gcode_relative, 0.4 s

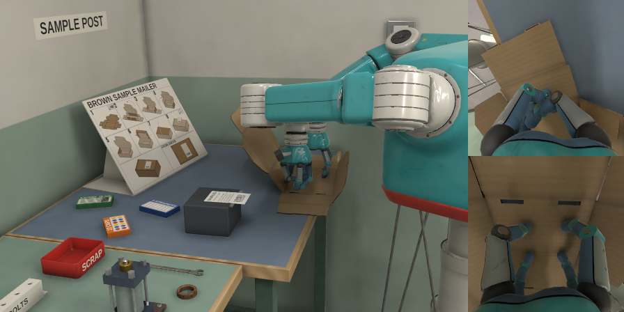R 527 -134 15, 0 0 -100, -98 20 0, 61, tips 0 -37 123, 39 0 123, 0 37 123, -39 0 123. L 444 61 28, -11 15 -98, 58 81 6, 0, tips 0 -25 78, -14 0 92, 0 1 107, -97 0 108. Base. Camera -409 1102 554, 69 -66 -30, -70 -71 -4

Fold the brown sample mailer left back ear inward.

T1 G91 G1 X0.0 Y0.0 Z0.0 A0.0 B0.0 C0.0 S57.5
T1 M100 (index) -0.1 0.0 -0.9
T2 G91 G1 X-17.3 Y19.0 Z16.5 A1.2 B2.8 C-8.1 S0.0
T2 M100 (ring) -0.3 0.0 0.7
